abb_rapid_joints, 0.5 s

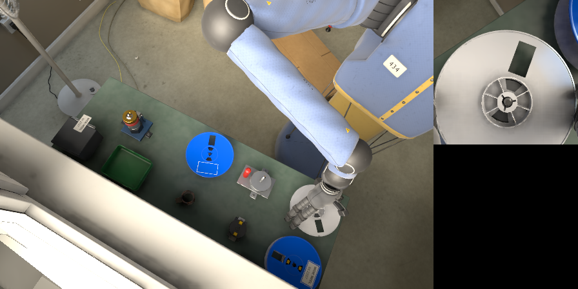R joints 106 20 -109 123 -59 -4 -147, 599 97 804, 11 24 -96, 94 -35 2, 152, tips 0 -101 172, 15 100 173, -15 101 172. Torso joints 543. Base. Camera 958 -81 1742, -28 -24 -93, -72 70 4
MoveAbsJ [106.2,19.5,-108.7,123.1,-58.9,-3.9,-147.5], vmax, fine, tool0;
g_MoveTo 152.3;
Set_thumb [0.0,-100.5,171.8];
Set_index [15.2,99.7,172.7];
Set_middle [-15.2,101.0,172.1];
Set_torso [542.8];
Set_base [0.0,0.0,0.0];

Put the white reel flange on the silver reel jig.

MoveAbsJ [107.3,19.7,-107.6,123.4,-59.6,-2.3,-146.9], vmax, fine, tool0;
Set_thumb [0.0,-86.1,177.9];
Set_index [15.2,88.2,177.9];
Set_middle [-15.2,88.6,177.2];
Set_base [0.0,0.1,0.0];
